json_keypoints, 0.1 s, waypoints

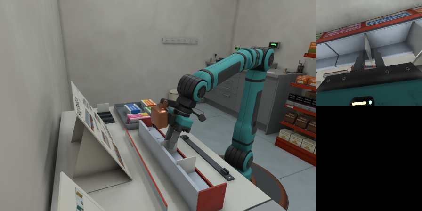R 664 -52 86, 33 -13 -93, 36 93 0, 26. Base. Camera 1144 365 455, -67 -67 -33, -72 70 3
{"arm": {"points": [624.4, -36.3, 197.8, 655.8, -73.1, 85.6, 672.4, -30.0, 85.6]}, "base": [0.0, 0.0, 0.000]}

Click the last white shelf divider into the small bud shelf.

{"arm": {"points": [623.7, -39.2, 218.5, 654.5, -77.7, 106.3, 672.6, -30.9, 106.4]}, "base": [-0.3, 0.8, 0.000]}
